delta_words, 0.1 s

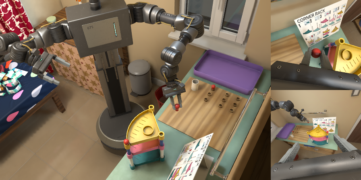R -423 772 818, 82 53 -20, -24 0 -97, 110. L 120 1063 804, 16 85 -50, -95 0 -30, 27. Base. Camera 1444, -7 75 66, 100 10 0

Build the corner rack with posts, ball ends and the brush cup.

R left 1 down 1 L left 36 up 13 near 44 cw 5 close 27 B500500500
